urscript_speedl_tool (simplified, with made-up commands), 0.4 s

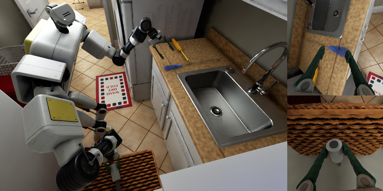R -208 1005 205, 8 93 -36, 93 7 37, 49. L 166 575 886, 62 77 -13, -77 58 -27, 76. Camera 1686, -1 77 64, 100 1 0

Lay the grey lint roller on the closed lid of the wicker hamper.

right: speedl(in_tool([0.034, 0.006, 0.087, 0.00, 0.00, 0.00]), a=5)
right: rq_move(175)
left: speedl(in_tool([0.000, 0.000, 0.000, 0.00, 0.00, 0.00]), a=5)
left: rq_move(99)
